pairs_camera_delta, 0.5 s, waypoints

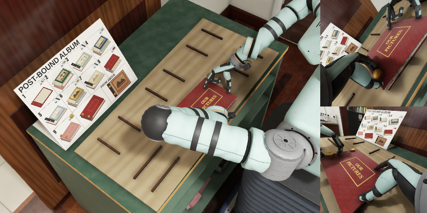R 223 -70 1463, -12 92 37, -95 -21 23, 54, tips 13 -5 103, 13 87 104, 6 36 62. L 136 68 1372, 6 54 84, 60 65 -47, 37, tips 12 -14 104, 20 -64 105, 6 -64 105. Base. Camera 1226, -6 -56 -82

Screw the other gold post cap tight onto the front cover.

R: position x=+1 y=+2 z=+2 rotation rx=+0.3 ry=-0.4 rz=+0.4 grip=-3 thumb thumb_x=-4 thumb_y=+2 thumb_z=-1 index index_x=-1 index_y=+1 index_z=+0 middle middle_x=+0 middle_y=+0 middle_z=+0 | L: position x=+2 y=+0 z=-1 rotation rx=+0.0 ry=-1.3 rz=-0.4 grip=-1 thumb thumb_x=+0 thumb_y=+0 thumb_z=+0 | base forward=+0 left=+0 turn_left=+0.0
